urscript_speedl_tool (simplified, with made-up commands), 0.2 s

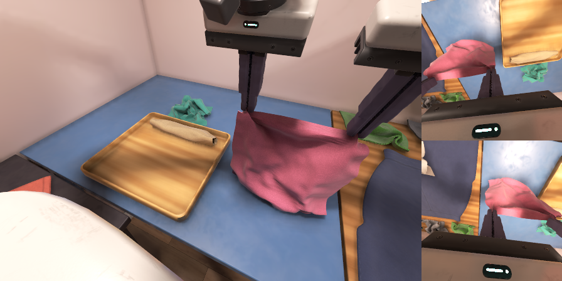R 242 175 225, 12 96 25, -91 0 42, 2. L 75 175 304, 12 96 25, -91 0 43, 2. Base. Head 32 42. Camera 397, 0 67 74, 100 0 0

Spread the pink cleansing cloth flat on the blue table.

right: speedl(in_tool([-0.076, -0.001, 0.126, -0.01, -0.01, 0.01]), a=5)
right: rq_move(248)
left: speedl(in_tool([-0.081, -0.001, 0.127, -0.02, -0.01, 0.00]), a=5)
left: rq_move(248)
set_base([0.000, 0.000, 0.00])
set_head([0.00, 0.00])
